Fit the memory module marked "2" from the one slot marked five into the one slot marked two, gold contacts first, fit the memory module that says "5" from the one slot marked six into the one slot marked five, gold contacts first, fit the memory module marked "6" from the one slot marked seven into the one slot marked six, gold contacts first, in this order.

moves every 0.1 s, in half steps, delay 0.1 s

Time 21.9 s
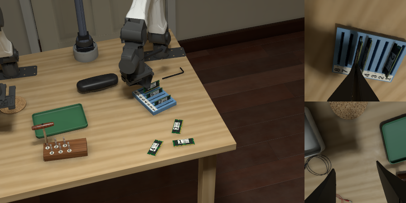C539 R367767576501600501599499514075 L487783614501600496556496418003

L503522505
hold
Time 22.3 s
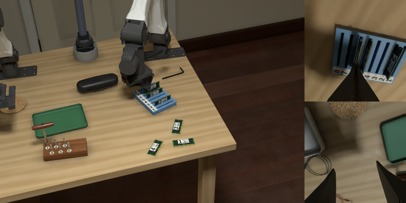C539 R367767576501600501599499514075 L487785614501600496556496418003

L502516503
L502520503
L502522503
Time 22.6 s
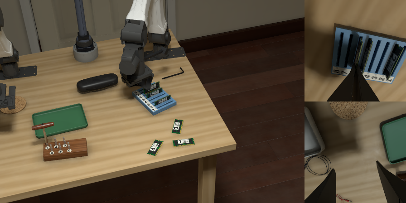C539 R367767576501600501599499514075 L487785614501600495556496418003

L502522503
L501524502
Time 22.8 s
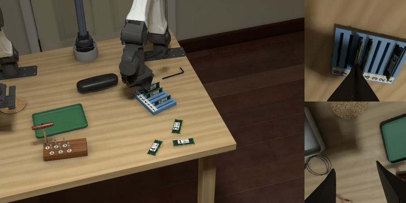C539 R367767576501600501599499514075 L487785614501600495556496418003

L501526502
L502528503
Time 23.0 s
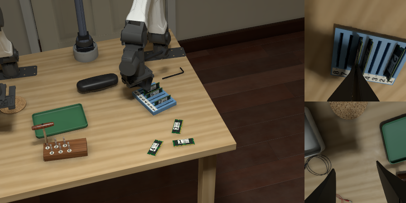C539 R367767576501600501599499514075 L487786614501600495556496418003

L502530503
L502530503
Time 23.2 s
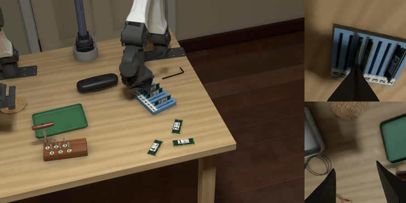C539 R367767576501600501599499514075 L487787614501600495556496418003

L501530502
L502526503
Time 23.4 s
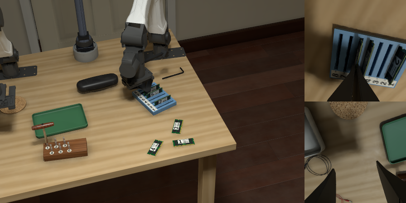C539 R367767576501600501599499514075 L487788614501600496556496418003

L502522506
L502518506
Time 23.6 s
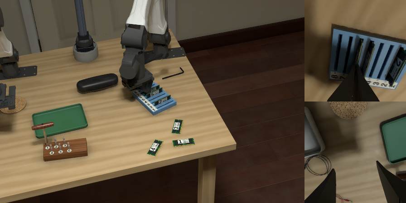C539 R367767576501600501599499514075 L487789614501600496556496418003

hold
hold
L500500500500500500500
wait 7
L500500500500500500511
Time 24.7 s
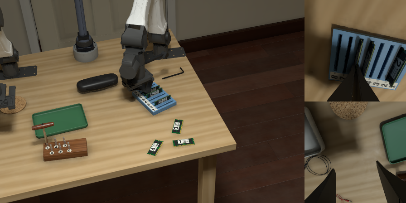C539 R367767576501600501599499514075 L487789614501600496556496418003

hold
hold
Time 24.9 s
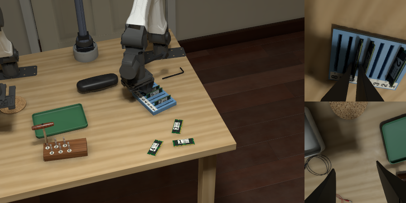C539 R367767576501600501599499514075 L487789614501600496556496418014

hold
L499498498
L498490494499500503500
L498480489495500503500
L496472491
L494466492
L494456492
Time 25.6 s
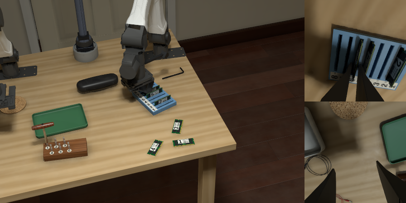C539 R367767576501600501599499514075 L487788614501600496556496418014

L497444495
L497426499498500504500
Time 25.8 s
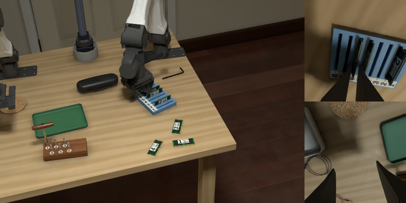C539 R367767576501600501599499514075 L487787614501600495556496418014

L499410506499500503500
L502398518506500501500
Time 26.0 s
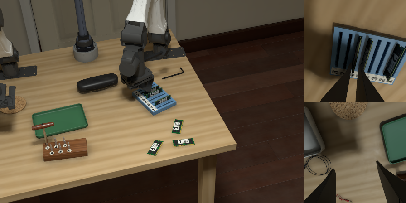C539 R367767576501600501599499514075 L487784613501600495556495418014

L505396526507500500500
L502410518503500501500
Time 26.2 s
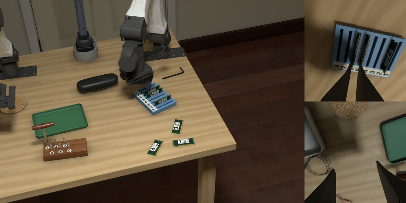C539 R367767576501600501599499514075 L487778613500600494556495418014

L500430507499500503500
L498452501497500502500
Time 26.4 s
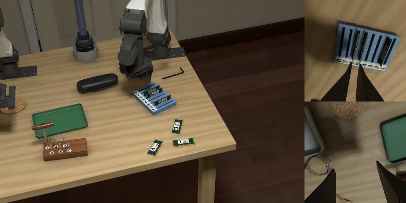C539 R367767576501600501599499514075 L487772613501600495556495418014

hold
hold
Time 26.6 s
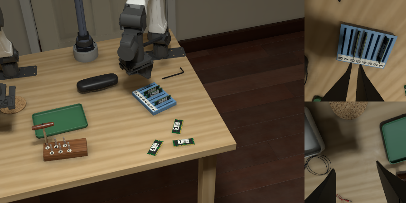C539 R367767576501600501599499514075 L487770614501600495556495418014

hold
hold
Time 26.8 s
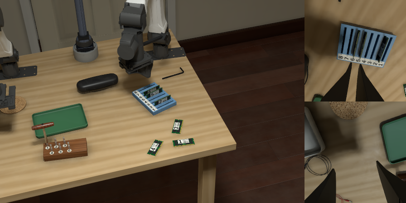C539 R367767576501600501599499514075 L487769614501600495556495418014

L495484496495500503500
hold
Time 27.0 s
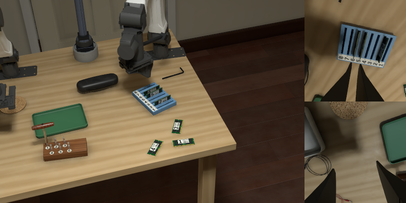C539 R367767576501600501599499514075 L488769614501600495556496417014

hold
hold
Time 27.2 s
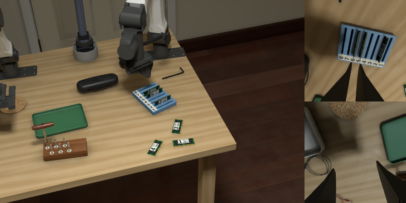C539 R367767576501600501599499514075 L487769614501600495556496417014

hold
hold
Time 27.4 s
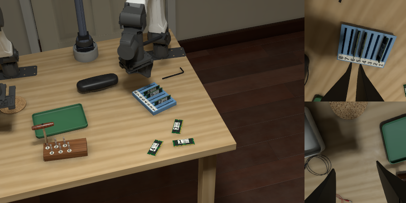C539 R367767576501600501599499514075 L487769614501600495556496417014

done
